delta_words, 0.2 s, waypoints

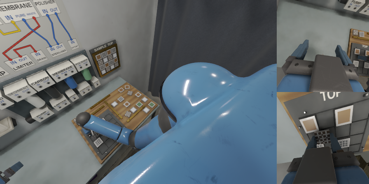R -300 753 242, 1 100 0, 72 -1 69, 47. L -562 554 -5, -44 80 41, 68 0 74, 94. Base. Camera 820, 0 77 63, 100 0 0

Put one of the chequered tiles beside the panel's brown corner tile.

R left 13 down 4 near 20 ccw 2 close 10 L right 0 B500500500
